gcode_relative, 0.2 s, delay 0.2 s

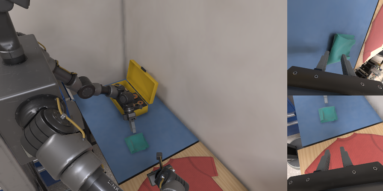R 435 -276 156, 24 57 -79, 97 -17 17, 30. L 505 81 48, -10 -58 -81, -14 -79 59, 36. Base. Camera 88 -672 1072, 41 64 -65, 85 -52 3

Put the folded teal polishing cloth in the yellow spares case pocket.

T2 G91 G1 X0.1 Y-0.4 Z-1.8 A1.9 B-0.6 C0.0 S36.2
